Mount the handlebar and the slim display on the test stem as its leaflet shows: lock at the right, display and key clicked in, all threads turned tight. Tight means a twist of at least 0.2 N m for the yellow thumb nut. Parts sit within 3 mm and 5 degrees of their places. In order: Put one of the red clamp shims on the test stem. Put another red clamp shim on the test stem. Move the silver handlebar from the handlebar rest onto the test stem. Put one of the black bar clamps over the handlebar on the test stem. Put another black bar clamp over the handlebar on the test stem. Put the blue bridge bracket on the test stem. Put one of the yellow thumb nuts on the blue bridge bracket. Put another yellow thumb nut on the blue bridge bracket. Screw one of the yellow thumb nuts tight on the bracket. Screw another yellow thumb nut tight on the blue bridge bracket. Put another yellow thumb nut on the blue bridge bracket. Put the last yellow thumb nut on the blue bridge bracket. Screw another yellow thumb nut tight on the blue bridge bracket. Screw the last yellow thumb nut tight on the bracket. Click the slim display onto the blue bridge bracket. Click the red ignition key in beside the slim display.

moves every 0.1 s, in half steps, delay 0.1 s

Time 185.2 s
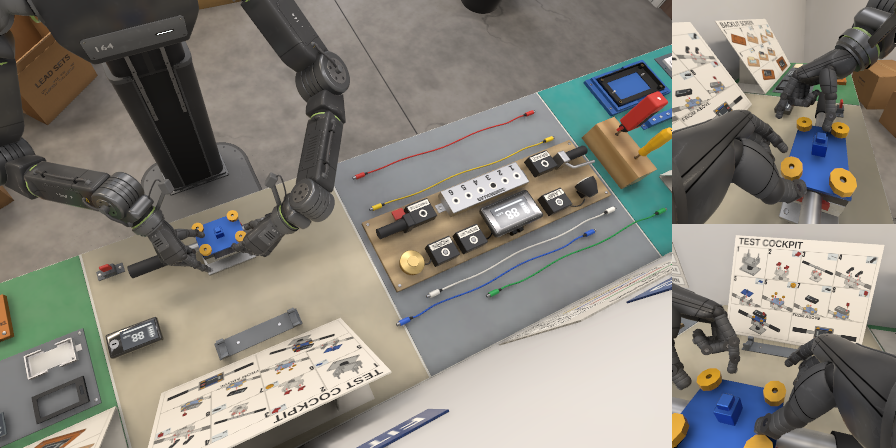C566 R450722329557580517528500404046t513501605i512582606m506537562r492534555l482533550e348703371 L470721338447580529549500587023t513486605i513436605m505464562r492466555l482467550e511685419

R443472450499494506500 L529460528477482484500
R423488424499494508500t500503501 L538470534470476482500
R415498413497494509500t500509503 L541476535469476480500
R411510411497494509500 L542480536469474480500
R411520411496494508500t500506501e452450473 L541480537469474480500
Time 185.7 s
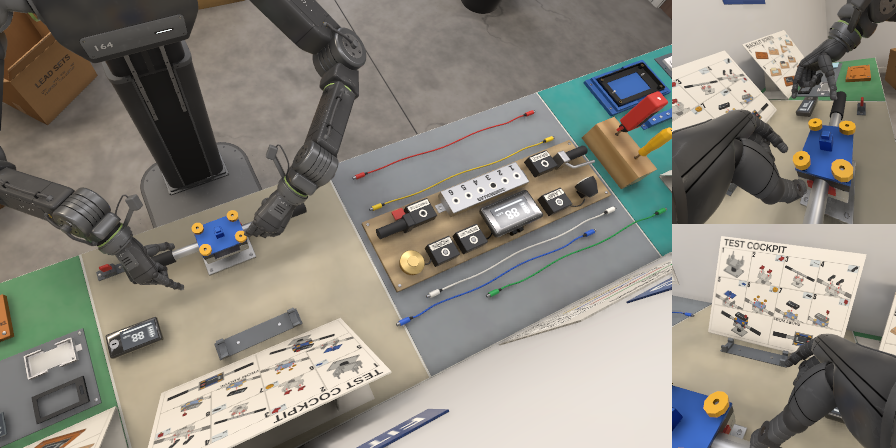C566 R436718316552583518532501405054t512493604i512582606m506537562r492534555l482533550e339695364 L477714344456590506536512593023t513486605i513436605m505464562r492466555l482467550e520682433

R413534414496494508500 L541480537469474480500
R416546417496494508500 L539482539469476480500
R421556421496496508500 L540482536469476480500
R423564424497496507500 L540484536469476480500
R426564429497496507500 L540482536469474480500
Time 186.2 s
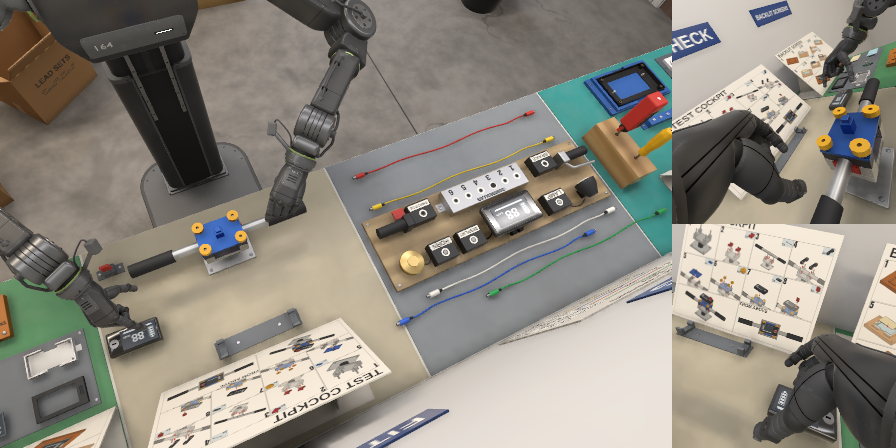C566 R418727298547586519537500407049t512497604i512582606m506537562r492534555l482533550e331687360 L487710350472593477520529593023t513486605i513436605m505464562r492466555l482467550e526679452

R433564435497496507500 L538484537469474480500
R450558452497498507500 L537484535469476480500
R469552473 L535486532470478482500
R486534490 L526490523478484486500
R496516498
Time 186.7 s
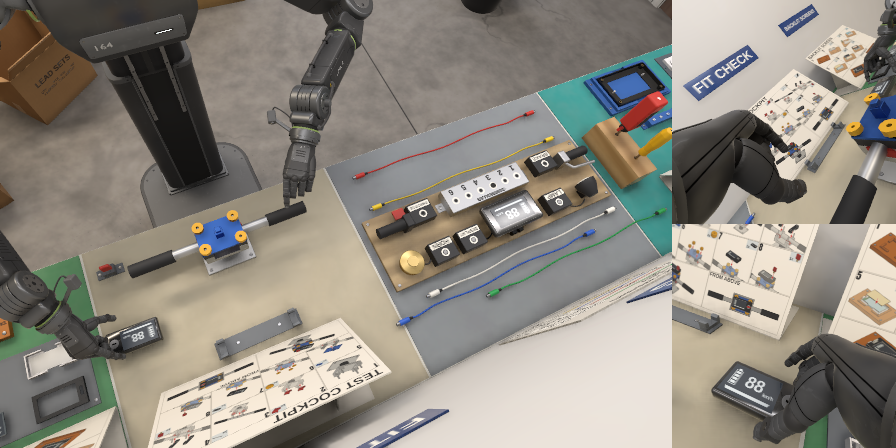C566 R407740286543588519539501408050t512497604i512582606m506537562r492534555l482533550e334686357 L496706357492588453510548587023t513486605i513436605m505464562r492466555l482467550e525679468

R498504501498500501500
hold
hold
hold
hold
L497500502
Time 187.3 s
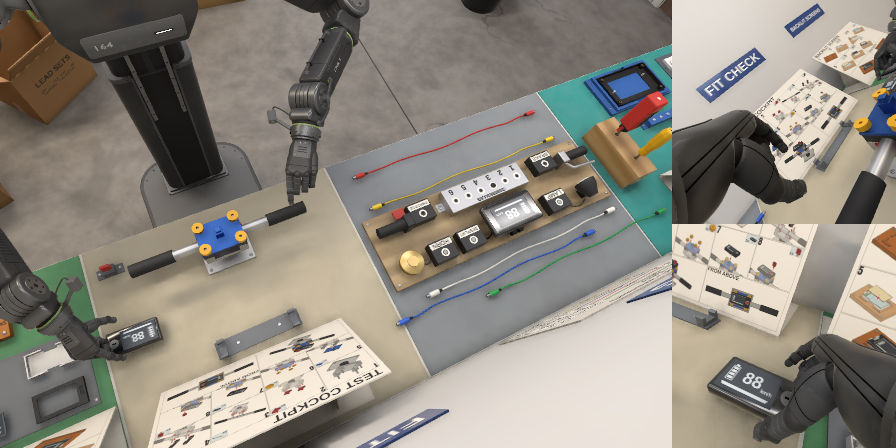C566 R406742286542589519539501408050t512497604i512582606m506537562r492534555l482533550e335687358 L497706357495587450509550586023t513486605i513436605m505464562r492466555l482467550e523680471

hold
hold
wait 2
Rt500499500i501501500m499500504
Rt500497500i504504499m499504519
Rt501494500i506506499m499523537
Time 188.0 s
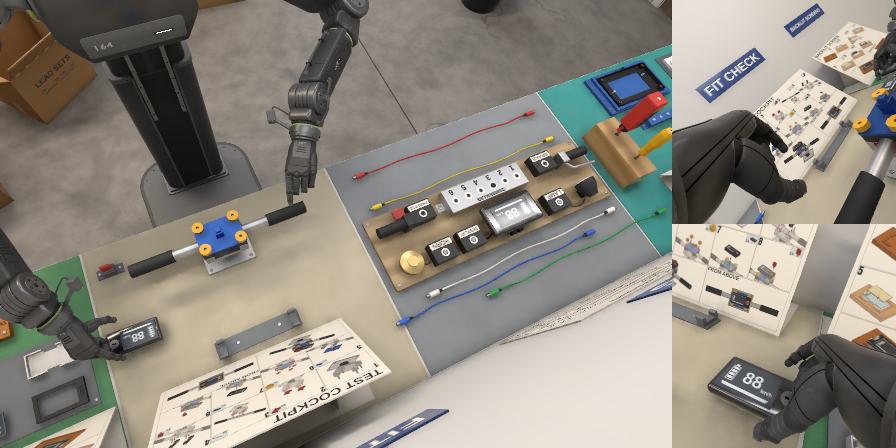C566 R406742286542589519539501408050t512497604i512582606m505537562r492534555l482533550e335687358 L497706357495587450509550586023t513486605i513436605m505464562r492466555l482467550e523680471

Rt501494499i506506499m500544538
Rm498548524
Rt500498499m502532507
Ri501500500m501516500
hold
